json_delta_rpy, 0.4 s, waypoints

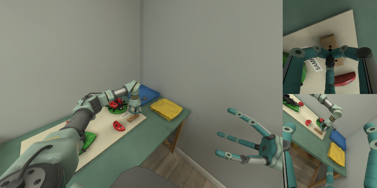R 426 -119 292, 23 97 -12, 96 -20 18, 142, tips 0 -82 147, 71 41 147, -71 41 147. L 579 347 54, 0 0 -100, -13 -99 -1, 1, tips 0 10 132, 7 -5 132, -6 -3 132. Base. Camera 105 42 585, 75 40 -53, 47 -88 0

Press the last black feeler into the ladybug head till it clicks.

{"right": {"position": {"x": -0.1, "y": -0.4, "z": -0.1}, "rotation": {"roll": 0.0, "pitch": -0.1, "yaw": 0.0}}, "left": {"position": {"x": -65.4, "y": 39.2, "z": 62.8}, "rotation": {"roll": 0.1, "pitch": 0.1, "yaw": 5.1}, "grip": 0.00, "thumb": {"thumb_x": 0.0, "thumb_y": -5.8, "thumb_z": -4.3}, "index": {"index_x": -8.7, "index_y": 5.6, "index_z": -7.2}, "middle": {"middle_x": 9.1, "middle_y": 5.0, "middle_z": -7.3}}, "base": {"forward": 0.1, "left": 0.1, "turn_left": 0.0}}
